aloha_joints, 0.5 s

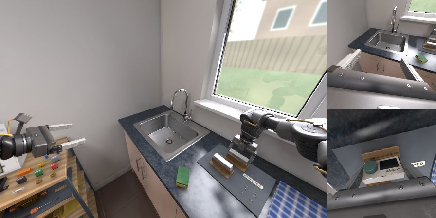R joints 96 30 -122 49 -71 25 -19, 641 -423 67, -2 3 -100, -77 -64 0, 99. L joints 1 69 39 135 -65 -2 -91, 472 404 330, 83 -43 -35, -52 -83 -19, 110. Torso joints 812. Base. Camera 141 7 628, 89 6 -45, 7 -100 0
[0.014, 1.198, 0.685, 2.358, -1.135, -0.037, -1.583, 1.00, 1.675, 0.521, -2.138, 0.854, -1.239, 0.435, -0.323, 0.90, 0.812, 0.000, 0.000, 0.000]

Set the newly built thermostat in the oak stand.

[0.014, 1.197, 0.686, 2.357, -1.136, -0.036, -1.584, 1.00, 1.676, 0.522, -2.138, 0.855, -1.240, 0.434, -0.324, 1.00, 0.812, 0.000, 0.000, 0.000]
